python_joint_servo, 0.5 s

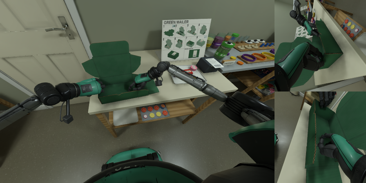R joints 49 45 -52 96 83 -60 -36, 497 -111 6, -3 7 -100, 35 94 5, 0, tips 33 78 95, 29 110 121, 5 40 64, -10 38 59, -22 37 55. L joints 36 63 -46 125 57 -38 -43, 482 123 74, 62 -1 -78, -8 99 -8, 4, tips 14 -36 124, 21 -56 125, 4 -55 125, -12 -50 122, -28 -51 109. Torso joints 234. Base. Head -11 45. Camera 135 -16 478, 59 -14 -79, -19 -98 3
right.servo_j([0.861, 0.788, -0.911, 1.670, 1.451, -1.049, -0.633])
right.gripper.move(0.000)
right.move_thumb(0.033, 0.078, 0.095)
right.move_index(0.029, 0.110, 0.121)
right.move_middle(0.005, 0.040, 0.064)
right.move_ring(-0.010, 0.038, 0.059)
right.move_little(-0.022, 0.037, 0.055)
left.servo_j([0.628, 1.094, -0.800, 2.186, 1.003, -0.662, -0.754])
left.gripper.move(0.004)
left.move_thumb(0.014, -0.036, 0.124)
left.move_index(0.021, -0.056, 0.125)
left.move_middle(0.004, -0.055, 0.125)
left.move_ring(-0.012, -0.050, 0.122)
left.move_little(-0.028, -0.051, 0.109)
torso.move(0.234)
base.move(0.000, 0.000, 0.000)
head.move(-0.193, 0.783)

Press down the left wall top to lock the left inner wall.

right.servo_j([0.871, 0.775, -0.922, 1.653, 1.437, -1.061, -0.627])
right.move_thumb(0.033, 0.078, 0.094)
right.move_index(0.028, 0.105, 0.123)
right.move_middle(0.005, 0.039, 0.065)
left.servo_j([0.604, 1.071, -0.826, 2.140, 0.984, -0.627, -0.780])
left.gripper.move(0.000)
left.move_thumb(0.016, -0.047, 0.121)
left.move_index(0.021, -0.051, 0.124)
left.move_middle(0.004, -0.050, 0.123)
